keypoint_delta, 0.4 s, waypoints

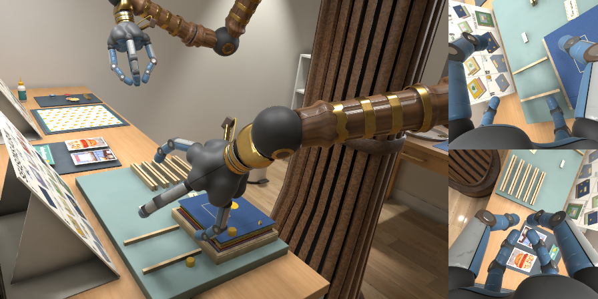R -257 247 1115, 29 87 -41, -94 17 -31, 25, tips 0 -23 179, 22 0 179, 0 22 179, -22 0 179. L -55 374 634, -55 71 45, 63 0 77, 160, tips 0 89 179, 89 0 179, 0 -90 179, -90 0 179. Base. Camera 531, 4 38 92, 100 -10 0

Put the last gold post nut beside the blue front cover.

R501501500504499501495500499t500499500i500501500m500500500r500500500 L501549498503501504497501497t500500500i501500500m500500500r500500500 B500500500
